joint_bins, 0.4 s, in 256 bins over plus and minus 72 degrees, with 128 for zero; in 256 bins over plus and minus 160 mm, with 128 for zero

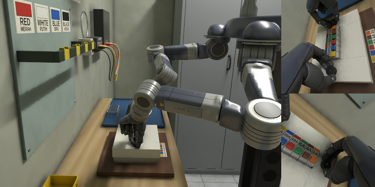R joints 6 81 -101 95 43 -83 98, 465 49 95, 0 0 -100, 100 -3 0, 15, tips 8 32 123, 25 60 125, 6 64 125, -10 43 56, -22 42 51. L joints 66 67 -87 93 93 -66 -45, 470 218 95, -1 0 -100, -41 91 0, 17, tips 16 -30 124, 23 -62 125, 6 -62 125, -10 -43 56, -22 -42 51. Torso joints 594. Base. Camera 468 980 483, -1 -96 -26, -100 1 2

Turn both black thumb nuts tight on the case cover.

123 127 129 124 130 119 140 1 130 126 130 128 129 129 128 129 129 128 128 128 128 128 128 128 128 128 128 128 128 128 3 128 128 128 128 128 128 128 128 128 128 128 128 128 128 128 129 128 128 128
